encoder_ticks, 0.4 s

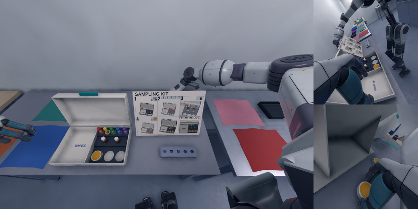R joints 93 53 -110 82 129 -53 -86, 657 -297 23, 0 -2 -100, -6 100 -2, 48, tips 22 23 153, 30 91 154, 6 91 154. L joints 115 94 -107 108 125 -81 -83, 434 501 255, 0 0 -100, 6 100 0, 58, tips 21 -19 154, 30 -97 155, 6 -97 155. Torso joints 547. Base. Head -14 50. Camera 131 -19 672, 62 -15 -77, -24 -97 0
3110,2651,792,2984,3519,1451,1072,48,22,23,153,30,91,154,6,91,154,3356,3115,835,3280,3467,1125,1104,58,21,-19,154,30,-97,155,6,-97,155,547,0,0,2048,1889,2617

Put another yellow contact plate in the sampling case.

3116,2655,793,2991,3516,1447,1079,33,22,33,151,30,85,153,6,87,153,3356,3116,835,3280,3467,1125,1104,58,21,-19,154,30,-97,155,6,-97,155,548,0,0,2048,1888,2617
